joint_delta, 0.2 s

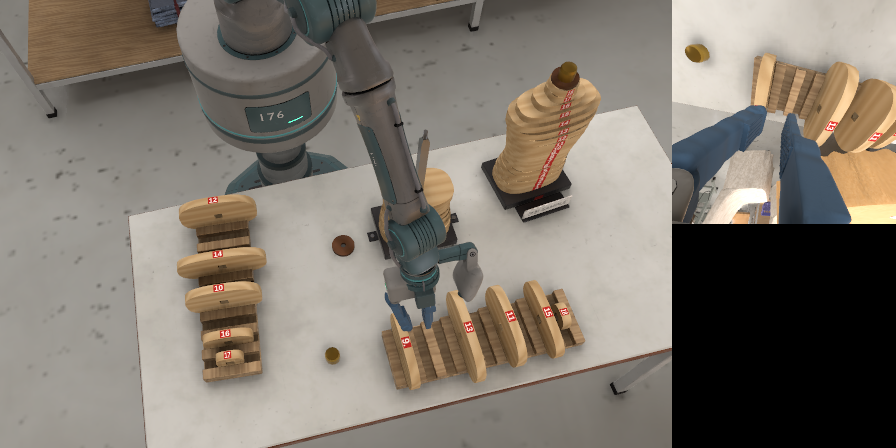R joints -12 57 86 -3 21 22, 705 140 159, 27 4 -96, 11 99 7, 23. Torso joints 262. Base. Camera 1059 -86 1283, -47 10 -88, 29 96 -5

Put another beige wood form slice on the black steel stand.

R511514487427513530500 B500500500
